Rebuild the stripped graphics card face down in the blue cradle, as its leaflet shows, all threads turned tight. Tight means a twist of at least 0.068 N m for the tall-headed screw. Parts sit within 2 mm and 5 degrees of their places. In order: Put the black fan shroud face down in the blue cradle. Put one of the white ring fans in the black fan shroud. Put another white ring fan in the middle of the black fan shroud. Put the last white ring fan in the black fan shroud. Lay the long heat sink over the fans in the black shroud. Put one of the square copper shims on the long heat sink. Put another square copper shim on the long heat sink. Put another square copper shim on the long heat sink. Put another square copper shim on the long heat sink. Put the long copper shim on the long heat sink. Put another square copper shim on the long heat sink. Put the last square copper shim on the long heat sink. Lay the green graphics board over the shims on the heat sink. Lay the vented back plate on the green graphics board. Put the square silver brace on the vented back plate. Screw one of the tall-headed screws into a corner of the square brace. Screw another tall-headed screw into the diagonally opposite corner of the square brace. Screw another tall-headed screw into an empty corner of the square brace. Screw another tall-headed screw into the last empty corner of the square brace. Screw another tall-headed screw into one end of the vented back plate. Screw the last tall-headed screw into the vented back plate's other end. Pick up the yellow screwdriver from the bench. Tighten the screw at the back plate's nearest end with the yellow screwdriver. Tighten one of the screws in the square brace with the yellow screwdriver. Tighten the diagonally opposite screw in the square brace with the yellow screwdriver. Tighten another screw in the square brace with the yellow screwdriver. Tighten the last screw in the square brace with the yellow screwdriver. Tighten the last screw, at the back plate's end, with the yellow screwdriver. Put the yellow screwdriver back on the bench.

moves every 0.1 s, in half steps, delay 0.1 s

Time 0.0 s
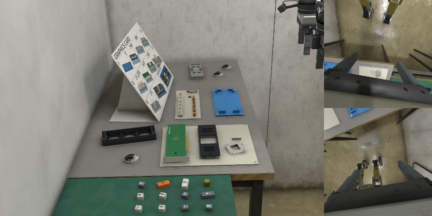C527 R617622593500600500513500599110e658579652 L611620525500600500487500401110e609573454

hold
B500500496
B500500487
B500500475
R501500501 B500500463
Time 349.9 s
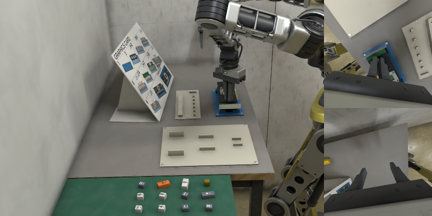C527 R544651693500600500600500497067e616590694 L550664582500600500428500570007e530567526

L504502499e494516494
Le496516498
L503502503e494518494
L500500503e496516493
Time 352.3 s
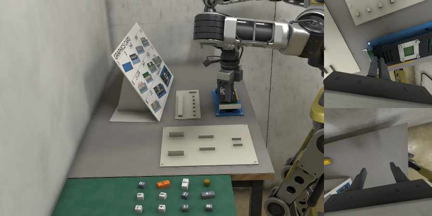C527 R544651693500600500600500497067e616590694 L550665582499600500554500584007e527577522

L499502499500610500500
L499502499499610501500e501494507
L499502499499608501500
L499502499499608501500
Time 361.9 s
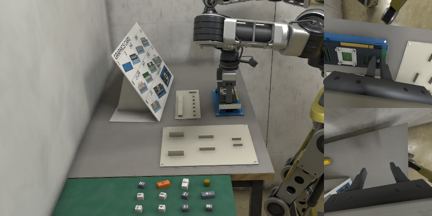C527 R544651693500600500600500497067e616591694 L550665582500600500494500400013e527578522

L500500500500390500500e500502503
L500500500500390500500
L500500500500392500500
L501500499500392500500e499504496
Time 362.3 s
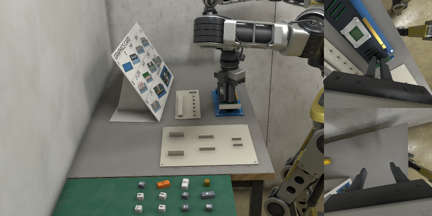C527 R544651693500600500600500497067e616590694 L550665582500600500562500421013e527579521

L500500500500390500500
L501500501500390500500
L500500500500392500500e499504496
L500500500500392500500
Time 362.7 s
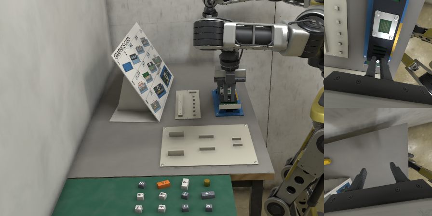C527 R544651693500600500600500497067e616590694 L550665582500600500600500502013e527581521

L500500500500390500500
L500500500500390500500e500504500
L500500500500392500500
L500500500501392501500
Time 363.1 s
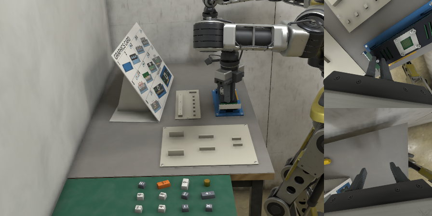C527 R544651693500600500600500497067e616591694 L550665582500600500567500574013e527582520

L500500500500390500500e500504500
L500500500500390500500
L500500500500390500500
L500500500500392500500e500506500
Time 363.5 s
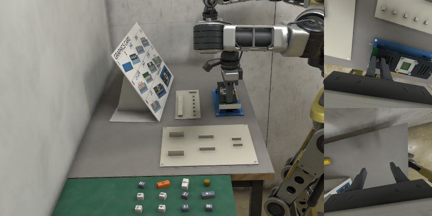C527 R544651693500600500600500497067e616590694 L550665582500600500491500600013e526583520

L500500500500392500500
L500500500500416500500
L500500500500458500500
hold
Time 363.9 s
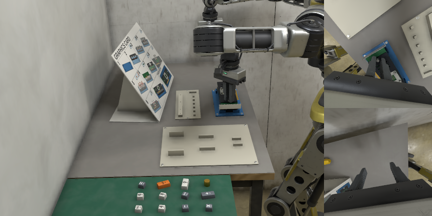C527 R544651693500600500600500497067e616591694 L550665582500600500430500571013e526585519

hold
L500500500500546500487e500494500
L500500500500592500500
L500500500500610500500e500490500
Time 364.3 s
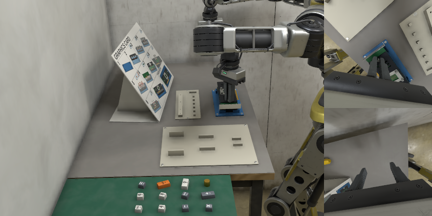C527 R544651693500600500600500497067e616591694 L550665582500600500447500585007e526585519

L500500500500610500500
L500500500500608500500
L500500500500608500500e501492507
L499500501500610500500
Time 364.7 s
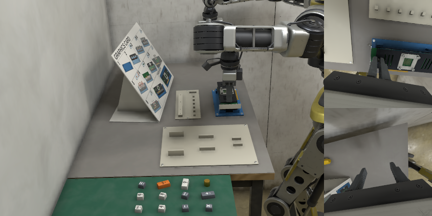C527 R544651693500600500600500497067e616591694 L550665582500600500526500597007e527584520

L499500501500610500500
L500500500500608500500e501492504
L500500500500608500500
L500500500500610500500
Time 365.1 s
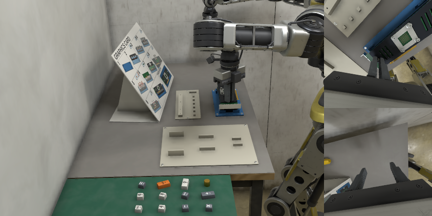C527 R544651693500600500600500497067e616590694 L550665582500600500588500547007e527582520

L501500501500610500500e500492503
L501500501500610500500
L500500503500610500500
L499500501500608500500e501492504
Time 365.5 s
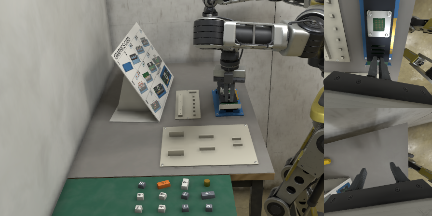C527 R544651693500600500600500497067e616590694 L550665582500600500594500466007e527580521

L499500501500608500500
L501500501500610500500
L501500501500610500500e500494503
L501500501500608500500
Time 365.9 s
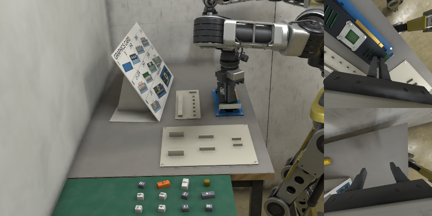C527 R544651693500600500600500497067e616591694 L550665582500600500539500408007e527579521

L500500500500608500500
L500500500500610500500e501492501
L500500500500610500500
L500500500500608500500
